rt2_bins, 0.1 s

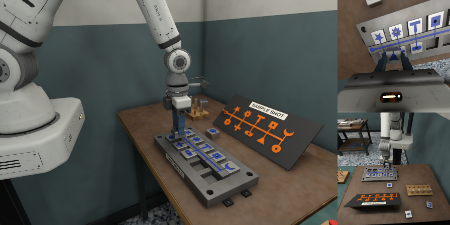R 498 -2 90, 0 1 -100, 7 -100 -1, 40. Base. Camera 352 -566 400, 18 90 -40, 98 -22 -4

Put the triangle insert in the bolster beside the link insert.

0 132 107 128 128 129 135 255 128 128 128
